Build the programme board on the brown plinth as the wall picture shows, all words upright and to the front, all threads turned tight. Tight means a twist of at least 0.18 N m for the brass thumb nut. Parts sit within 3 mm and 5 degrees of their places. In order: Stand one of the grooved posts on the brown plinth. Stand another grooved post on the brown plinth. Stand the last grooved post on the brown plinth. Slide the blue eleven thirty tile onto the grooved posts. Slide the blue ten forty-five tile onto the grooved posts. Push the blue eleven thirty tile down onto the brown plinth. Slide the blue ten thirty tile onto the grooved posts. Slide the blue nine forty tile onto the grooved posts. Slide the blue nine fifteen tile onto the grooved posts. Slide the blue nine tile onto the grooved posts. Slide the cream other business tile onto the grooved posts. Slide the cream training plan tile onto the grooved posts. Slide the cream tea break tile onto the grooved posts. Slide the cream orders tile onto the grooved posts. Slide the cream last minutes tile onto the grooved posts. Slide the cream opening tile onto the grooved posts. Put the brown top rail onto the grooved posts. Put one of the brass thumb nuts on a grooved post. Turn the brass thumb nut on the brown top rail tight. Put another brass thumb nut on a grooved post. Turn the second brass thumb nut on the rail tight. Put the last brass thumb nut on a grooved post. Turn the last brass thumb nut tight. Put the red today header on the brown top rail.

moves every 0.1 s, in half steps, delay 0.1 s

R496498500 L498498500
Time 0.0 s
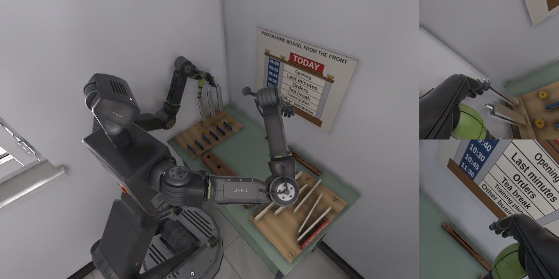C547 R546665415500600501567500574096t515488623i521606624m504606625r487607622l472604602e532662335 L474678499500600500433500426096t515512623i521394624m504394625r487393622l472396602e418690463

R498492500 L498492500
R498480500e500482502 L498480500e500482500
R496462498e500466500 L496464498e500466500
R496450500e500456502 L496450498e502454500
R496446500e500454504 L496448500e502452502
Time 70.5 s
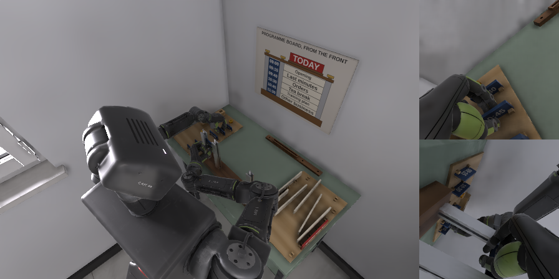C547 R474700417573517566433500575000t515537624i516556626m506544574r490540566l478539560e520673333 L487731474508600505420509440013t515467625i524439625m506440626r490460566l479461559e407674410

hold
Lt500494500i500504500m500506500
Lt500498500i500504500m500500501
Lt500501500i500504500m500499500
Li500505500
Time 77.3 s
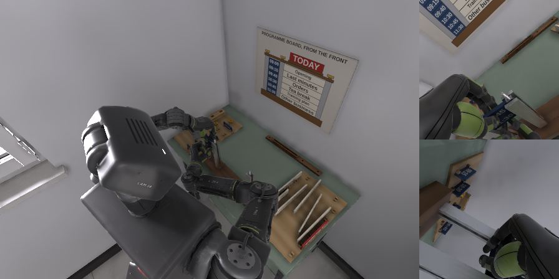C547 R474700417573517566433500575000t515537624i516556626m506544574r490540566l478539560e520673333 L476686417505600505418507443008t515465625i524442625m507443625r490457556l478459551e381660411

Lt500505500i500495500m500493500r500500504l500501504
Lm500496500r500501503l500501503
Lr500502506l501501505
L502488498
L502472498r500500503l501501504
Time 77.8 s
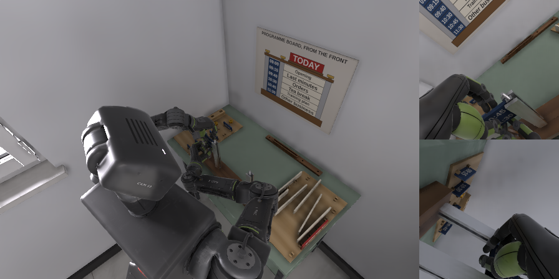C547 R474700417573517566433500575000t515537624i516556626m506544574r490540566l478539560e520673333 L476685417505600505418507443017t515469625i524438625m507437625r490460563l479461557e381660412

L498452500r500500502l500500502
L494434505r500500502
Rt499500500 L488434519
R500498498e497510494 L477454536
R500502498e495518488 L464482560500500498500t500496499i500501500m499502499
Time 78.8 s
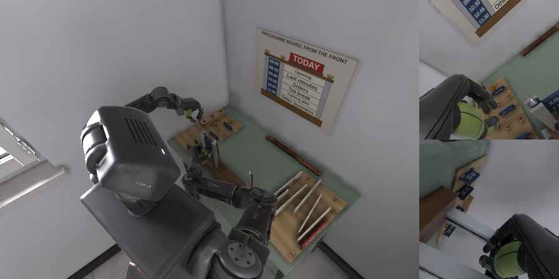C547 R473705417573519565434500575000t515537625i516556626m506544574r490540566l478539560e518679329 L458684446507600505419508441010t515465624i524440625m506440625r490460565l479461559e365648407

R502516498e491518487 L479616536i500499500r500500501
R500512498500500502500e491516489 L486624521500498498500
Re493512493 L493618509
R500502496 L498608500
L500586500
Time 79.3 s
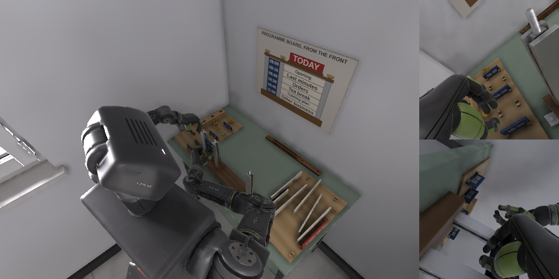C547 R473708417573520565434499575000t515537625i516556626m506544574r490540566l478539560e517683326 L456713451508600504420508441013t515467624i524439625m506439626r490460566l479461559e364657403

L500562498
L500536496
hold
hold
hold
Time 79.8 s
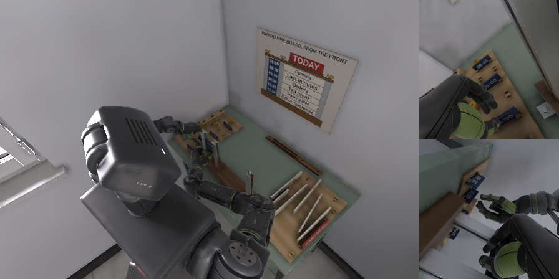C547 R473708417573520565434499575000t515537625i516556626m506544574r490540566l478539560e517683326 L455723451508600504420509441013t515467624i524439625m506439626r490460566l479461559e366661402

hold
L500516498
L500536498
L500538498
L502528498
L500516498
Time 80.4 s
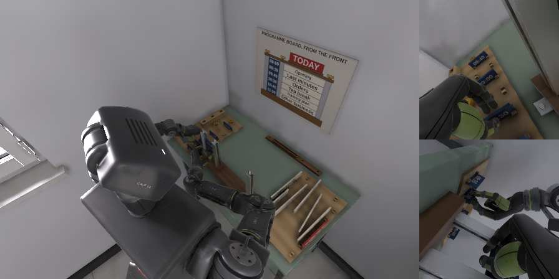C547 R473708417573520565434499575000t515537625i516556626m506544574r490540566l478539560e517683326 L455729451508600504420509441013t515467624i524439625m506439626r490460566l479461559e367665401

hold
Rt500501500
Lt500496500i500505500m500506499
hold
Li500505500m500506500
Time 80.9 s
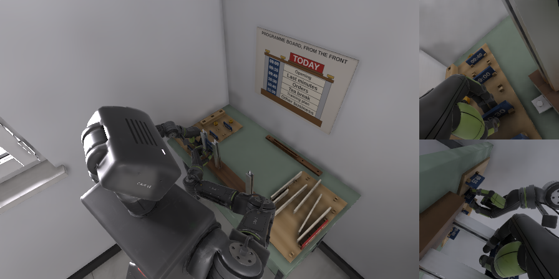C547 R473708417573520565434499575000t515538625i516556626m506544574r490540566l478539560e517683326 L455731451508600504420509441007t515464624i524442625m506444625r490460566l479461559e367665401

Lt500497500i500505500m500505500
Lt500501500i500505500m500499500
Lt499500500i500503500m500501499
Rt500499500 Lt500495499i499501499m500503499r500500499
Lt501490497i498503498m500506498r500500497l500500497
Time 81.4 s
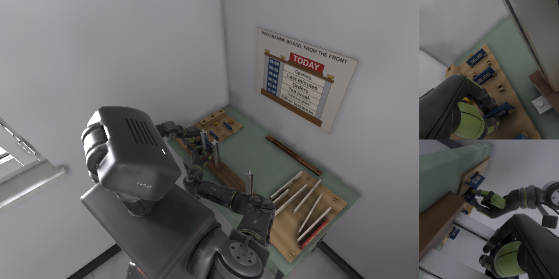C547 R473708417573520565434499575000t515538625i516556626m506544574r490540566l478539560e517683326 L456731451508600505420509441004t515465624i524446626m506445625r490460566l479461559e367665401

Rt500499499 Lt501488496i498504498
Lm499506497r500500497l501500497
Rt500501500 Li499506498m499507497r500500497l501499498
Rt500500501 Lr500500497l501499498
Lr500500497l500500498
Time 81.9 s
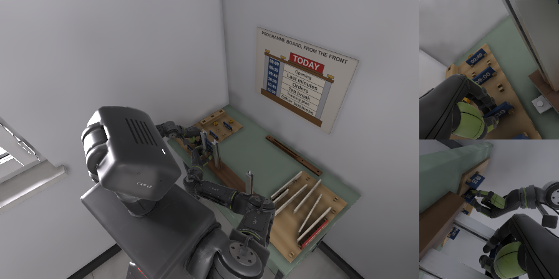C547 R473708417573520565434499575000t515537624i516556626m506544574r490540566l478539560e517683326 L455731451508600505420509441002t515463624i523446625m506446625r490460561l479460555e367665401

Li499505498r500500497l500500498
hold
L500494496r500499498l500499498
L500480496
L500460496
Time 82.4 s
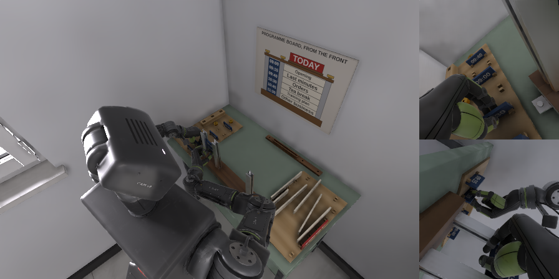C547 R473708417573520565434499575000t515537625i516556626m506544574r490540566l478539560e517683326 L455730451508600504420509441002t515463624i523446625m506446626r491459558l479459552e367664401

L502434498r499499499l500499499
L502412498500500502500
Rt500501499 L499390494498500504500
L499376490496500504500r500499499
Rt499501499 L498372484495500507500
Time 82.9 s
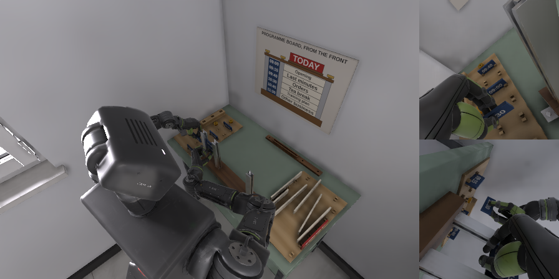C547 R473708417573520565434499575000t516538624i516556626m506544574r490540566l478539560e517683326 L455705450505600504420506441002t515463624i523446625m506447625r490458557l478458551e364653404

Rt499500500 L499374474491498509500e502458516
L502380460491498509500
L506390443493500511500
L520410422493500511500
L539426410493500509500
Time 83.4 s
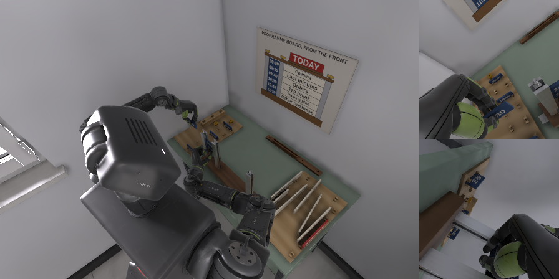C547 R473708417573520565434499575000t515537624i516556626m506544574r490540566l478539560e517683326 L457675437497600497420495440002t515463624i523446625m506447625r490458556l478458551e368647409

L560440412491500509500
L571450421493500509500
L570470439495500509500
L558492458
L540522474498500502500
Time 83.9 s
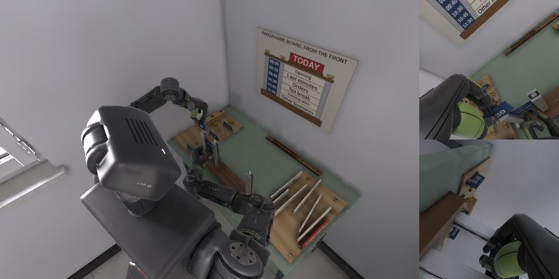C547 R474708417573520565434499575000t515537624i516556626m506544574r490540566l478539560e517683326 L472665420490599492421487440002t515463624i523446625m506447625r490458556l478458551e393651419

L523544486498500500500
L509548493
L504536496
L502518496
hold
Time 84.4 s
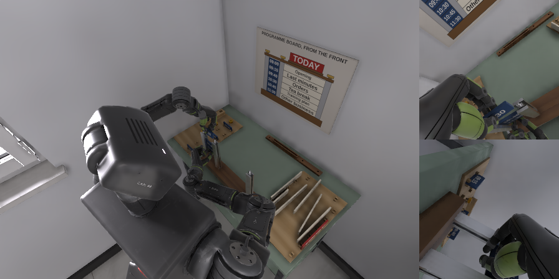C547 R473708417573520565434499575000t515537624i516556626m506544574r490540566l478539560e517683326 L476675418489599490421486440002t515463624i523446625m506447625r490458556l478458551e394655417

hold
hold
L502502498503502506500
L504506498503504510500
L506508497503504512500
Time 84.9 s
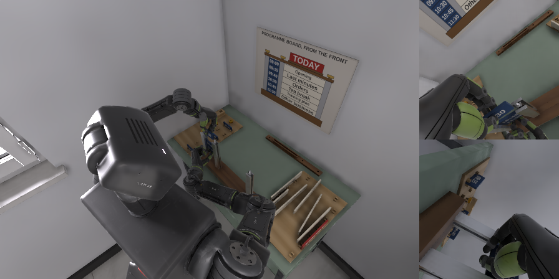C547 R473708417573520565434499575000t515537624i516556626m506544574r490540566l478539560e517683326 L476676418487599492421484441002t515463624i523446625m506447625r490458556l478458551e396655418

L506508497505504512500
L504508498
L502506498
L502502498500496500500
L504500496498492500500
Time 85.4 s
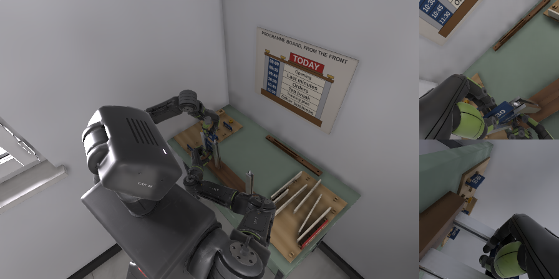C547 R473708417573520565434499575000t515537624i516556626m506544574r490540566l478539560e517683326 L477678418481598494421481441002t515463624i523446625m506447625r490458556l478458551e399656418

L504502496498494498500
L502502498496498496500
L500500500497504494500
L498500500501508494500
L496500498505506487500
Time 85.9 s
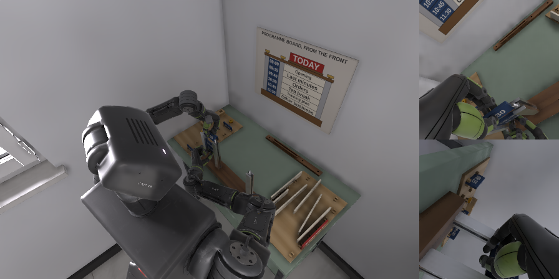C547 R473708417573520565434499575000t515537624i516556626m506544574r490540566l478539560e517683326 L478679418484598492420482442002t515463624i523446625m506447625r490458556l478458551e397657417

L491502495508502481500
L489504491512500479500
L491508491514500479500
L495516492511500485500i499504499r500499500
L498522496505500493500
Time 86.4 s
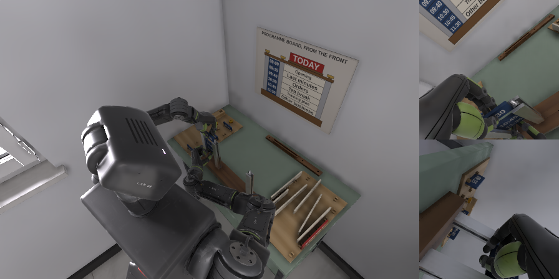C547 R473708417573520565434499575000t515537624i516556626m506544574r490540566l478539560e517683326 L476682417501600502418502442002t515463624i523446625m506447625r490458556l478458551e384659413

L500520498
L500514498
L500508496
L500502496
L500500498502500500500
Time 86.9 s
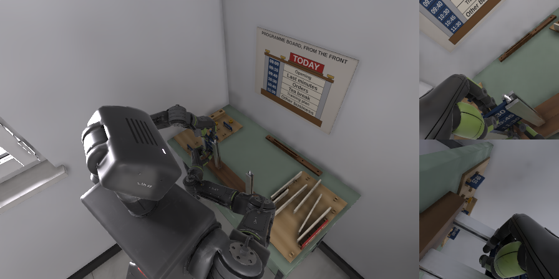C547 R474708417573520565434499575000t515537624i516556626m506544574r490540566l478539560e517683326 L476686417502600502418503442002t515463624i523446626m506447625r490457556l478458551e383660412

hold
Lm500507496
hold
Lt500492498i500503499m499505497
Lt500497499i500501499m499502499
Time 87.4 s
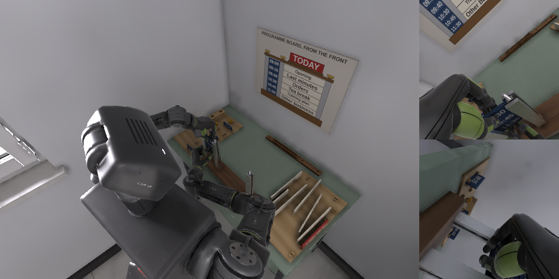C547 R473708417573520565434499575000t515537624i516556626m506544574r490540566l478539560e517683326 L476686417502600503418503442002t515463624i523446626m507447625r490457556l478458551e383660412

Lt500501500i500499500m499499500
Lt500503500i500497500m500497500
Lt500505500i500495500m500495500
Lt500506500i500492500m500492500r500502503l501502502
Rt500499501 Lt500502500i500494500r500503504l500501503
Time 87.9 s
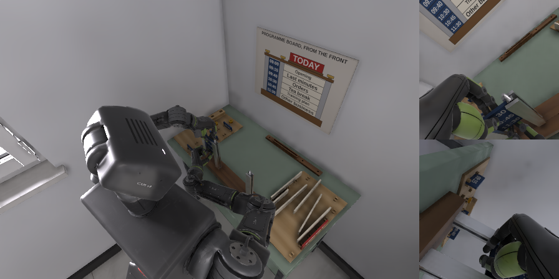C547 R473708417573520565434499575000t515537624i516556626m506544574r490540566l478539560e517683326 L476686417502600503418503442010t515467624i524442625m506443625r490457556l478458551e383660412

Li500497500r500502506l500502506
L502494496t500499500
L502482496l500500503
L502468498r500500502l500500502
Rt500500499 L509468505r500500502
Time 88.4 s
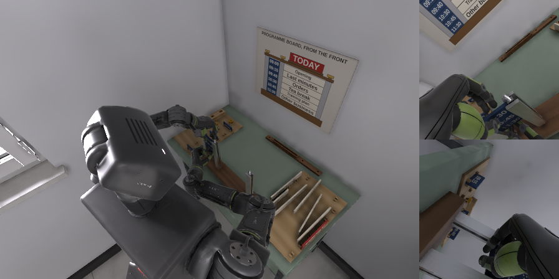C547 R473708417573520565434499575000t515537625i516556626m506544574r490540566l478539560e517683326 L476684417502600503418503442016t515469624i524437625m506437625r490460563l478460557e384659413

Rt500501499 L518478516r500500502
Re498506496 L536494541r500500502l501500501
R502500498 L550510563i500501500
R502506498t499500500e493514489 L561526584500500498500t500495499i500503499m500502499r500500499l501500500
R500510498498500500500e488518485 L562536598502500496500t500501500i500501500m501500500r500500501l500500501
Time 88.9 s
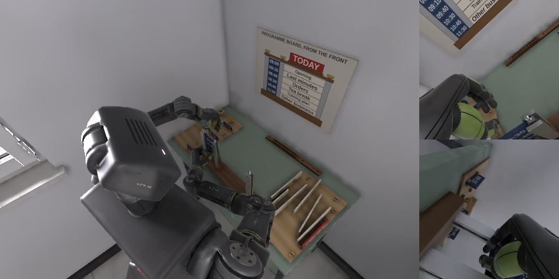C547 R474708417573520565434499575000t515538624i516556626m506544574r490540566l478539560e516685325 L485682429502600502418503442016t515469624i524438625m506437625r490460566l479461559e394661415

R500516496e488518485 L555546605503498494500t500497499i500502499m500502499r500500499l500500499
R500518496e489516487 L545552608503496490500t500496499m500502499r500500497l500500497
R500518498500500502500e489516487 L533558611r500500497l500500497
R500516498e489514487 L525564610m500501500r500500497l500500498
R500514496498500502500e489512487 L515570607r500500497l500499498
